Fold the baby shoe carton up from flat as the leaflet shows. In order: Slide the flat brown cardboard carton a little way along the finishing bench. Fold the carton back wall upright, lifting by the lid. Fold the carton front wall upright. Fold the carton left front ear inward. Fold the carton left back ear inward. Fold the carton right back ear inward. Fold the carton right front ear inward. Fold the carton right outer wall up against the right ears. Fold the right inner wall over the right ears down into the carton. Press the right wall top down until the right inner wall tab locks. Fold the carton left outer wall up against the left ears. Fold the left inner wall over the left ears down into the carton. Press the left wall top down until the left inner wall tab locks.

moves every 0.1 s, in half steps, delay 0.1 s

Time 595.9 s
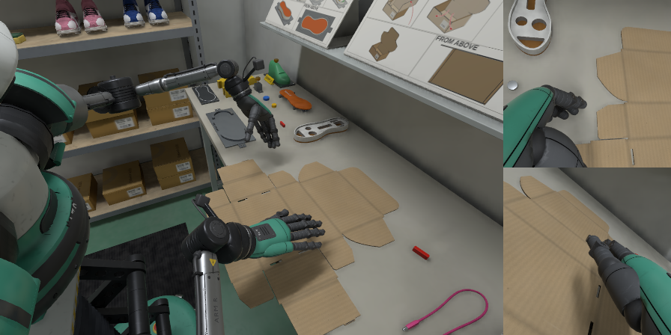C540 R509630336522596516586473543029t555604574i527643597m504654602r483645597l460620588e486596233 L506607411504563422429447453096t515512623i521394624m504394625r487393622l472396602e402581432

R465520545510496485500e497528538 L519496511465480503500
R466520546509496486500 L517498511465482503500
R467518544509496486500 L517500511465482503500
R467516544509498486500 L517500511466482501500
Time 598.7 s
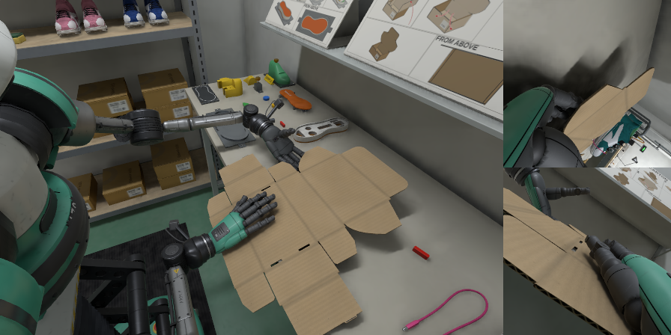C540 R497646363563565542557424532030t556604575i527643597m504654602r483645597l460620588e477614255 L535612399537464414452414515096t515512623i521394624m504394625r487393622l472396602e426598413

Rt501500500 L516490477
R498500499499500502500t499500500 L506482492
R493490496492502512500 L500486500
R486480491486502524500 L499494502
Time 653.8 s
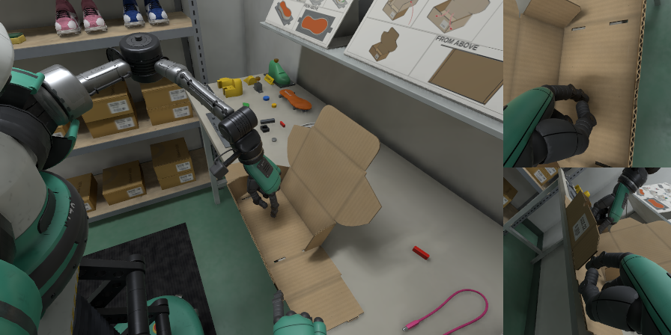C540 R511631292527584547484456588000t533578595i529610621m505541564r490537559l478538554e434604203 L499623369473591530415462537000t533422594i529390621m505459564r490462559l478462554e432552421

R487524549
R520510523
R539500506496494505500
R546496507494488508500 Li502492496
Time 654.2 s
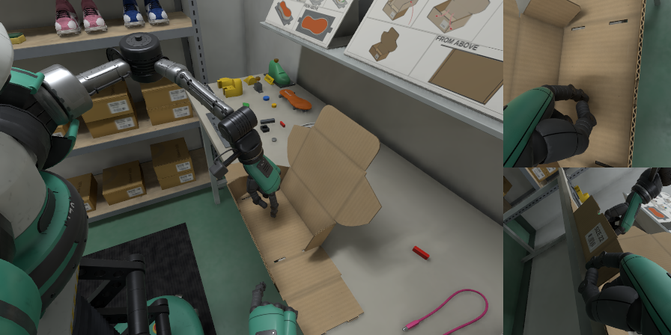C540 R510634299530583547482456588000t533578595i529610621m505540564r490537559l478538554e438606205 L499623369473591530415462537000t533422594i529390621m505459564r490462559l478462554e432552421

R551490518490482511500
R557484530488480512500
R553476542483478512500
R543472550485478513500 Li503493497
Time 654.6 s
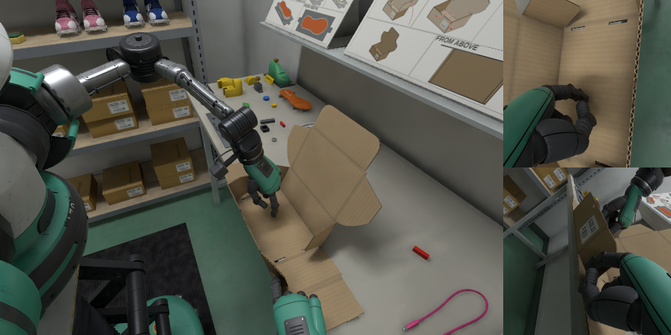C540 R519632303519588544475461588000t533578595i530609622m505540564r490537559l478538554e457604211 L499623369473591530415462537000t533422594i528388620m505459564r490462559l478462554e432552421

R526472555487482518500 Li503494497
R511478559489488522500
R495490560489494523500i499503499
R484504557490496526500
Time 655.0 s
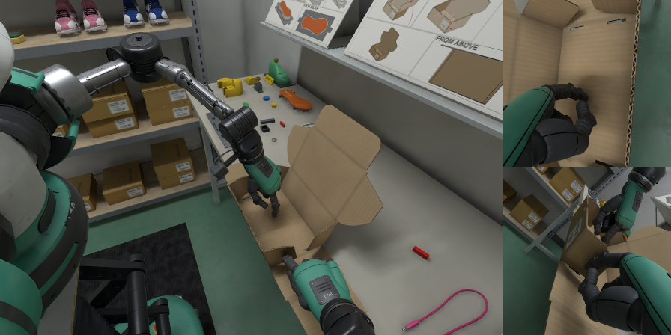C540 R522626314502593537469465588000t533578595i529608622m505541564r490537559l478538554e472605223 L499623369473591530415462537000t533422594i529388620m505459564r490462559l478462554e432552421

R472516549491496527500 Li503495498
R465526539491494527500i500503499
R468528529500486522500i500503499
R475526519511478519500
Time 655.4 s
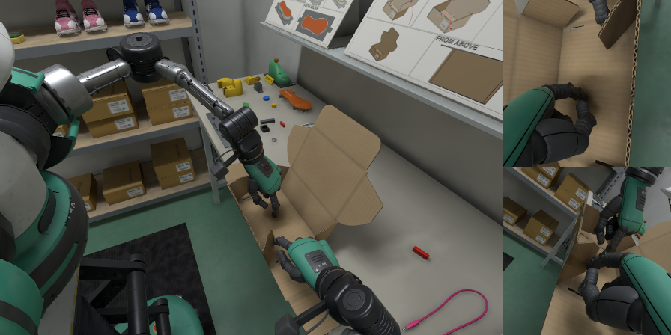C540 R515629323483594530471466590000t533578595i528610621m505541564r490537559l478538554e475608231 L499623369473591530415462537000t533422594i529388620m505459564r490462559l478462554e432552421

R480524510517472515500i501501500 Li502496499
R485518504516474512500
R502506501505492504500 Li502497499
R519496498492512494500i502499500
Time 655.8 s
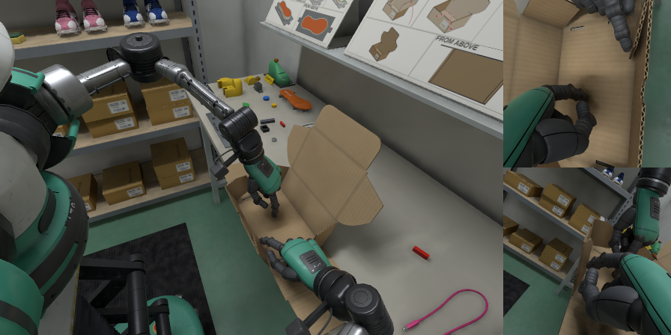C540 R511633325468588536461453579000t533578595i527612621m505541564r490537559l478538554e476610237 L499623369473591530415463537000t533422594i529389621m505459564r490462559l478462554e432552421

R529488492485526486500 Li502496498
R533484483483528485500i501499500e500476458
R536488473490520484500 Li502497499
R537492465500512482500i501499500
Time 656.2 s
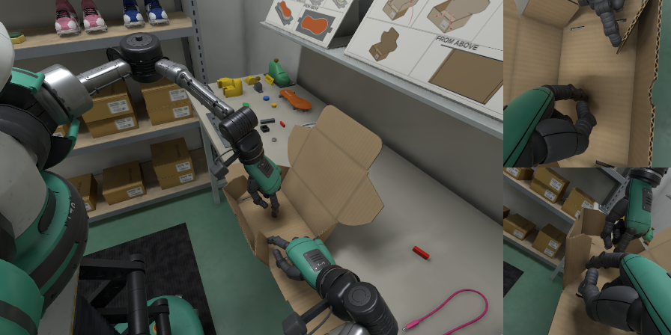C540 R518629322483594531472466590000t533578595i529611621m505541564r490537559l478538554e476606230 L499623369473591530415463537000t533422594i529389621m505459564r490462559l478462554e432552421

R530496461504506482500i500499500 Li502498499
R522494460505502485500 Li502497498
R510496461504500487500i499500500
R505498462506502487500 Li502498499
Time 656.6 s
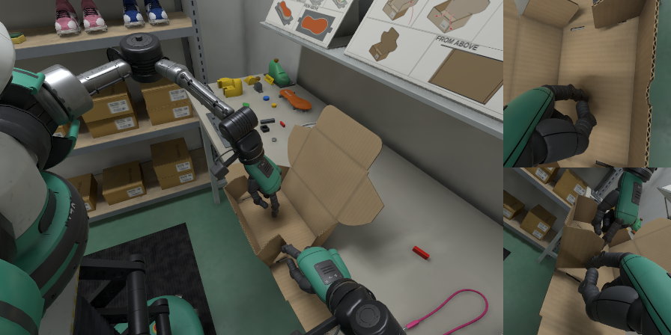C540 R522628315494594534471466589000t533578595i529610621m505541564r490537559l478538554e473604224 L499623369473591530415463537000t533422594i529389621m505459564r490462559l478462554e432552421

R501500476
hold
hold
hold
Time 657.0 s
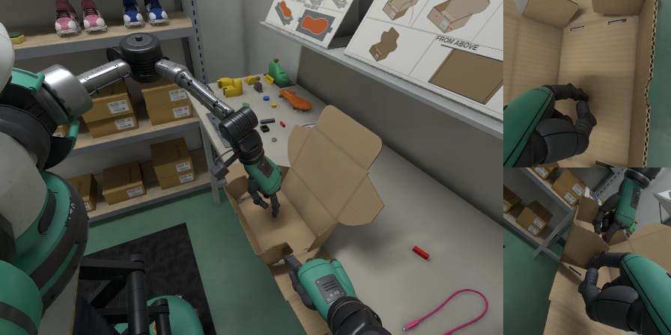C540 R523627311499593536470465589000t533578595i529610621m505541564r490537559l478538554e471604221 L499623369473591530415463537000t533422594i529389621m505459564r490462559l478462554e432552421

Li502499500
R490502493501502498500
R463496475504506495500
R434494466506512492500
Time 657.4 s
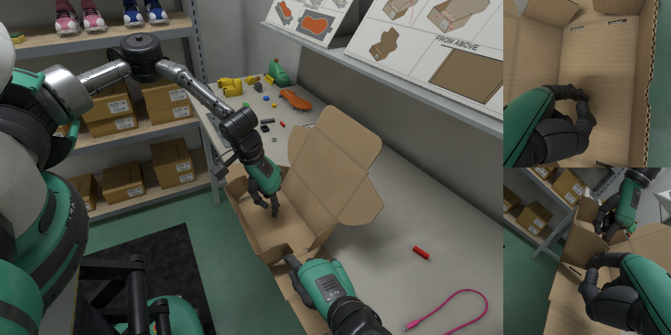C540 R521627310500593536470465589000t533578595i529610621m505541564r490537559l478538554e468603217 L499623369473591530415463537000t533422594i529390621m505459564r490462559l478462554e432552421

R416500472510516489500
R419506494510514489500
R442506527505508494500
R473502547
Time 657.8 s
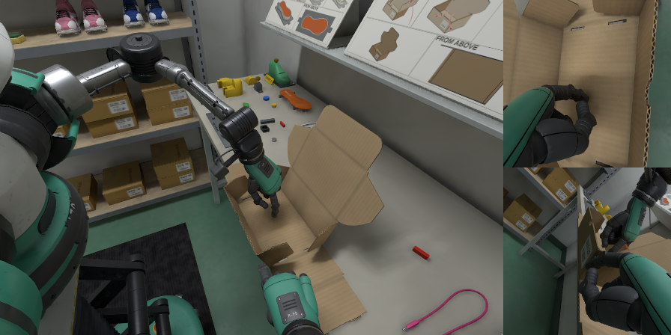C540 R506626306510591541476462589000t533578595i529610621m505540564r490537559l478538554e454598204 L499623369473591530415463537000t533422594i528389621m505459564r490462559l478462554e432552421

R504496542 Li503500500
R522494524
R526494510 Li502500500
R518498504e514498507
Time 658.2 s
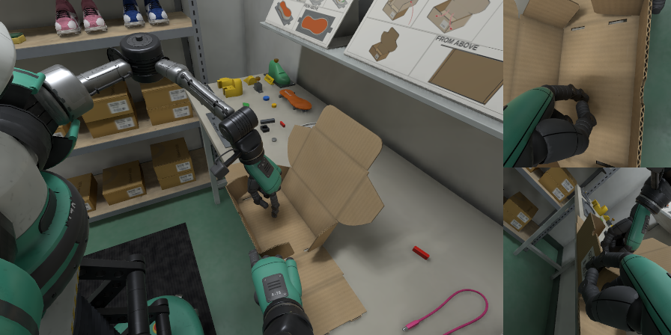C540 R507625313510591541477462590000t533578595i529610621m505541564r490537559l478538554e459601209 L499623369473591530415463537000t533422594i529390621m505459564r490462559l478462554e432552421

R504502500
R497504496
R493506496
R491506496
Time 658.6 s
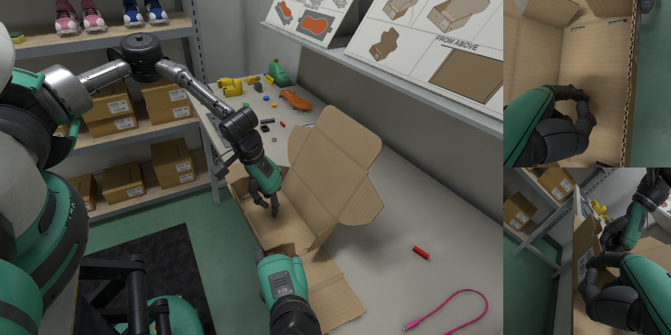C540 R507625313510591541477462590000t533578595i529610621m505541564r490537559l478538554e459600208 L499623369473591530415463537000t533422594i529390621m505459564r490462559l478462554e432552421

R491506496 Li502500500
R495508488
R502508468 Li501500500
R508508457
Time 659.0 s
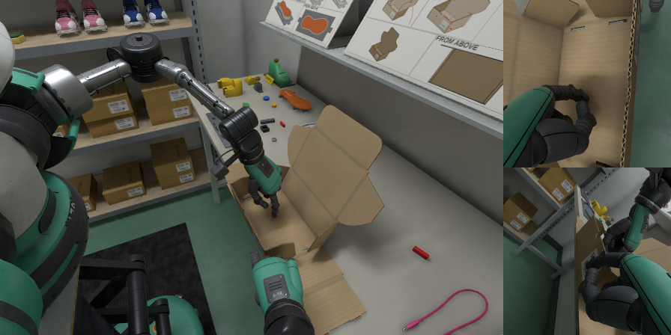C540 R505626311511591541477462590000t533578595i529610621m505541564r490537559l478538554e456598205 L499623369473592530415463537000t533422594i529390621m505459564r490462559l478462554e432552421

R508506470
Li502501499
hold
R502504501 Li502501500
